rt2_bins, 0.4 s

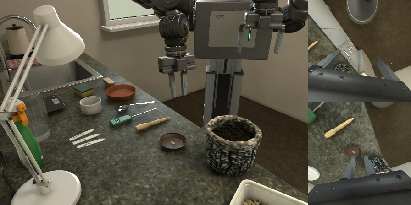R 618 -195 164, 16 10 -98, -50 87 0, 26. L 453 61 270, 0 0 -100, 0 100 0, 110. Camera 1341 -113 501, -87 -20 -46, -21 98 -4

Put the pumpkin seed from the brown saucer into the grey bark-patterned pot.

0 167 125 87 115 149 160 194 128 128 128 128 128 128 0
